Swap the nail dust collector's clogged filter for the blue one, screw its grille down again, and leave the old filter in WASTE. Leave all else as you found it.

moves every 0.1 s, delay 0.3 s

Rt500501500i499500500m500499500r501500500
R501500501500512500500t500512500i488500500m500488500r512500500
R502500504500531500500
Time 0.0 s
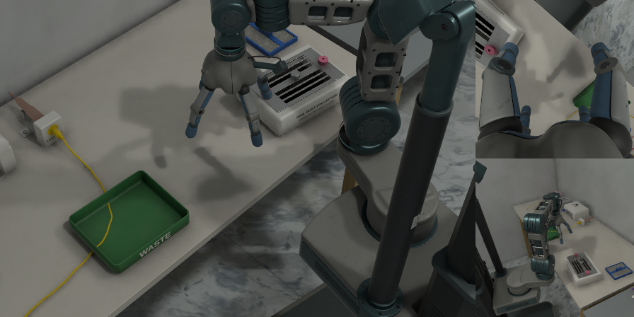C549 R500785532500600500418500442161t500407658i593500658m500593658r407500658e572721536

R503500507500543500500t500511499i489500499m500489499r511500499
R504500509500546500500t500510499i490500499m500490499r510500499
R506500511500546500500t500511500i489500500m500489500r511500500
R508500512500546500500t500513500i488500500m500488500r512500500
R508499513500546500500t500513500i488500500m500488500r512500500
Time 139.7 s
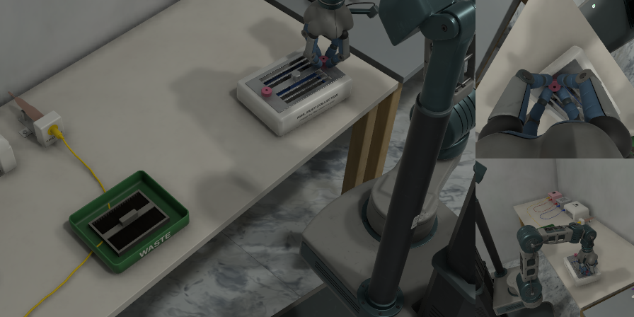C549 R554804594500600500415500447018t500481657i519500657m500519658r481500657e602722542

R500499500500555500500
R500499500500555500500
R500500500500555500500e501500502
R500500500500555500500
R500499500500555501500
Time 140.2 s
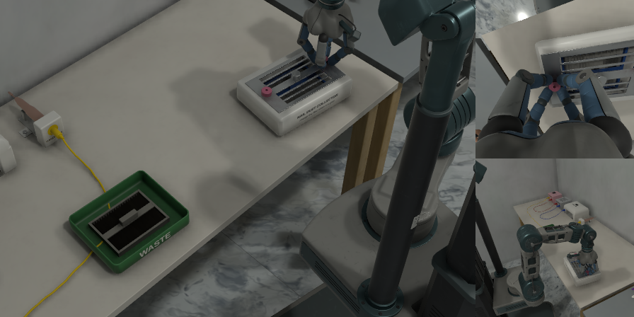C549 R554804594500600500411500546018t500481657i519500657m500519658r481500657e601721542

R500499500500555501500
R500499500500555500500
R500500500500555500500
R500499500500555500500
R500499500500556500500
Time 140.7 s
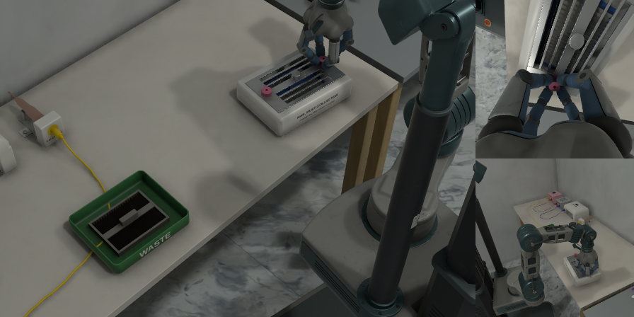C549 R554804594500600500494500600018t500481657i519500657m500519658r481500656e601721542

R500500500500556500500
R500499500500555500500e501501500
R500499500500555500500
R500499500500555500500
R500499500500555500500
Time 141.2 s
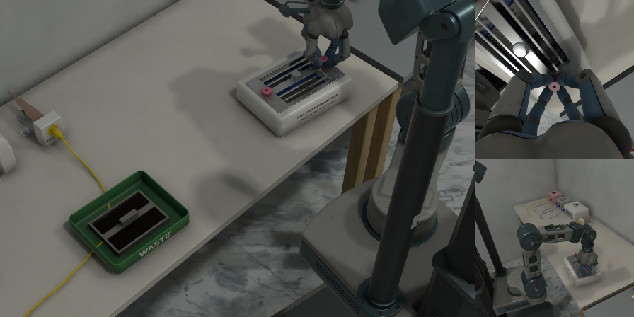C549 R554804594500600500584500555018t500481657i519500657m500519658r481500657e600721541

R500499500501551500500t500508497i490500495m500487494r510500495
R500499500500533500500t500503499i497500499m500496498r503500499
R500499500500513500500t500499500i501500500m500501500r499500500
R500499500500502500500t500497500i503500500m500503500r497500500
R500500499500495500500t500495500i505500500m500505500r495500500
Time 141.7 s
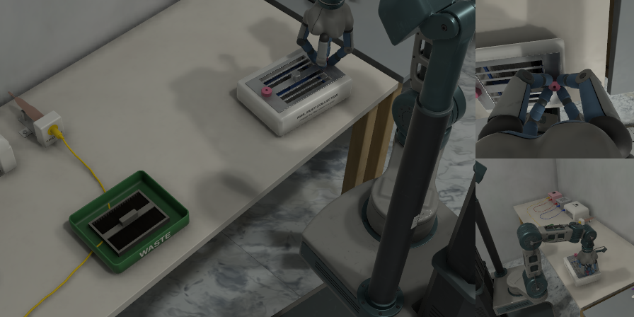C549 R554804594500600500593500462019t500481657i519500657m500519658r481500657e599721540

R500500500500476500500t500493500i507500500m500507499r493500500
R500500500500456500500t500495500i504500500m500505499r496500500
R500500500500446500500
R500500500500445500500i501500500
R500500500500445500500
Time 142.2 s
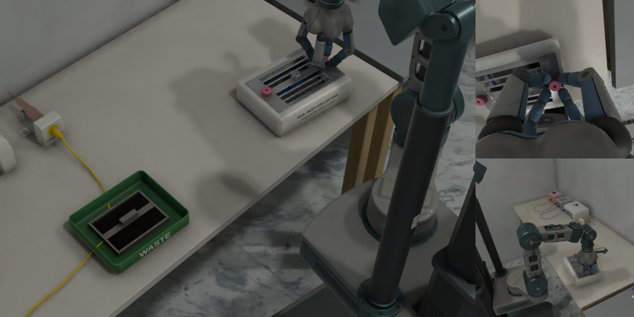C549 R554804594500600500598500481032t500475658i525500657m500525658r475500657e599721541

R500500500500445500500
R500500500500445500500
R500500500500445500500
R500500500500445500500
R500500500500445500500
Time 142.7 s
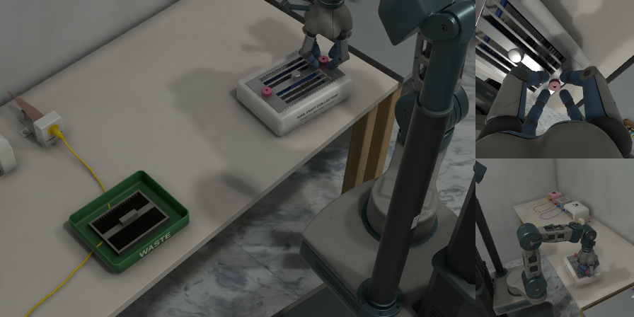C549 R554804594500600500567500574035t500473658i527500657m500527657r474500657e600721541

R500500500500445500500
R500500500500445500500e504502504
R500500500500445500500
R501500500500445500500
R499500500500445500500
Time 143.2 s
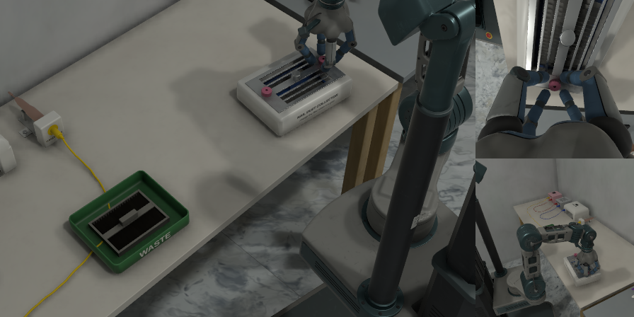C549 R554804594500600500470500595035t500473658i527500657m500527657r474500657e601721542

R500500500500445499500
R500500500500445499500
R500500500500445500500
R500500500500445500500
R500499500500445500500
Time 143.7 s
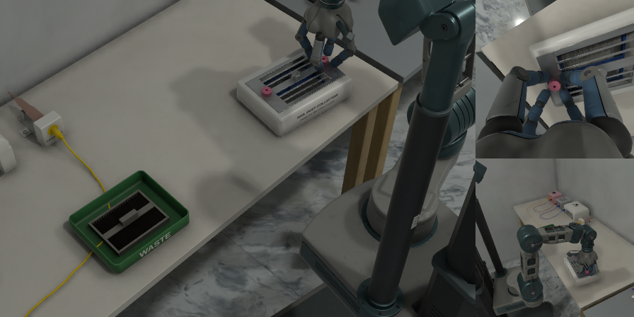C549 R554804594500600500403500523035t500473658i527500657m500527657r474500657e601722542

R500500500500445500500
R500500500500445500500
R500500499500445500500
R500500499500444500500t500505500i496500500m500496500r504500500
R500500500500445500500
